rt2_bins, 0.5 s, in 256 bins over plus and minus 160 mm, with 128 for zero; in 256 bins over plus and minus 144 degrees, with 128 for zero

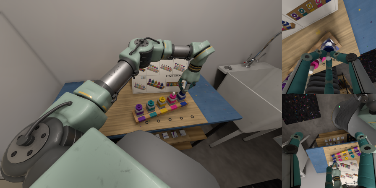R 269 -234 438, 0 0 -100, 0 100 0, 142, tips 0 -82 147, 71 41 147, -71 41 147. L 595 38 140, 0 0 -100, 66 -75 0, 10, tips 0 11 145, 12 -7 145, -12 -7 145. Base. Head 32 47. Camera 91 41 559, 57 37 -73, 54 -84 0

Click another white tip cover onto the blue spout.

0 128 128 128 128 128 128 0 128 128 128 128 128 128 128 128 128 129 128 152 128 128 128 207 128 136 129 134 125 129 123 124 129 128 128 128 128 128
